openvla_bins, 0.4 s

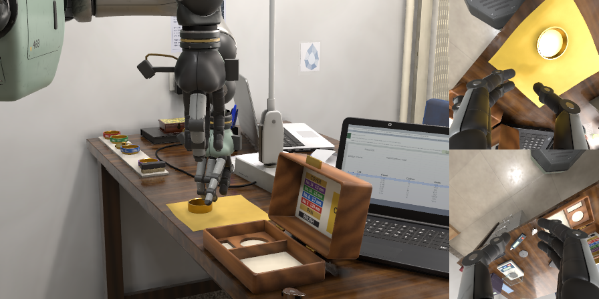R -35 -7 1050, 1 97 24, 8 -24 97, 46, tips 0 -33 145, 23 31 146, 0 31 146, -23 31 146. L -13 93 1525, 0 97 24, 41 -22 89, 32, tips 0 25 145, 23 -24 147, 0 -24 147, -23 -103 129. Base. Camera 529, 0 -97 -24

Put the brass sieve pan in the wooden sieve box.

128 128 128 128 128 128 93 128 128 128 128 128 128 128 128 128 128 128 128 110 124 161 128 126 127 135 128 139 128 128 117 128 128 118 128 128 128 128 128 128 128
